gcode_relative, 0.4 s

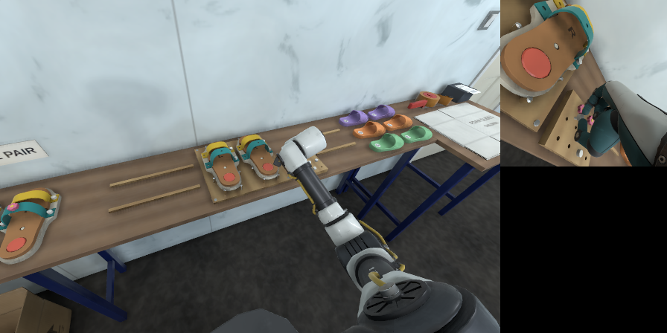R 522 -513 40, -4 -41 -91, 99 -11 0, 1, tips 17 34 106, 19 57 107, 6 44 66, -10 42 59, -22 41 53. Base. Head -30 40. Camera 112 -47 583, 60 -38 -71, -49 -87 5

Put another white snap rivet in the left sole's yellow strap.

G91 G1 X25.0 Y38.3 Z46.1 A0.0 B0.0 C-0.5 S0.5
M100 (middle) 0.0 -0.1 1.2
M100 (ring) 0.0 -1.0 1.2
M100 (little) 0.0 -1.0 1.1
